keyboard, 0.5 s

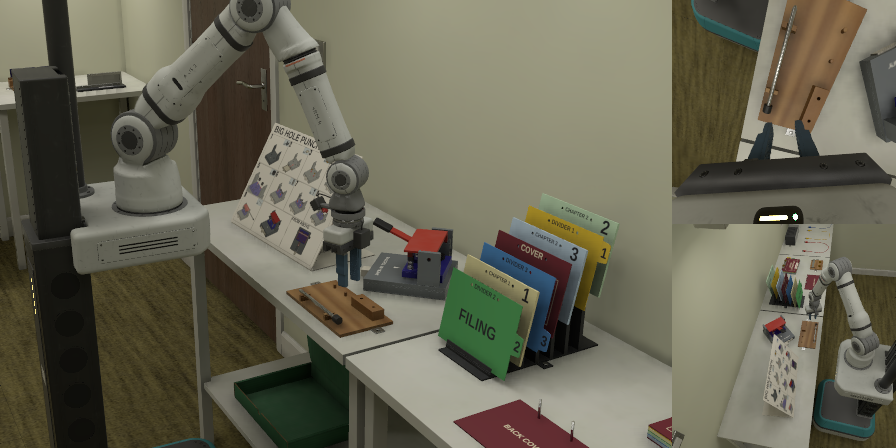R 28 742 1718, 2 100 0, 62 -1 78, 31. Base. Camera 850, 0 34 94, 100 0 0

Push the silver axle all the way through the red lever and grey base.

> a19 f39 s20 e18 j1
